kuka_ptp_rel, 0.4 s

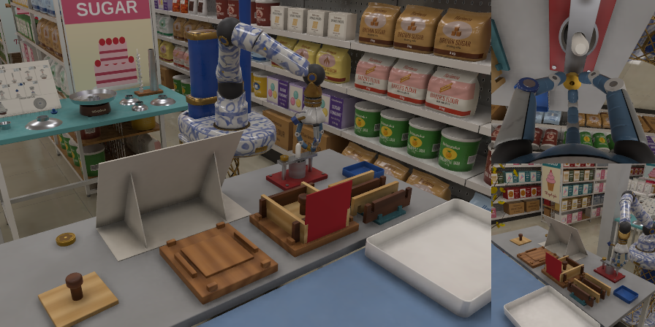R joints 39 40 63 104 -40 61 -120, 507 54 116, 0 1 -100, -93 36 0, 24, tips 0 -21 147, 17 9 146, -17 9 146. Torso joints 507. Base. Camera 1604 -944 700, -76 50 -41, 55 83 -1

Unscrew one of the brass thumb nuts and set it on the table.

PTP_REL {A1 0.34, A2 -0.67, A3 0.64, A4 -0.58, A5 0.84, A6 0.99, A7 -0.55}
GRIP(8.3)
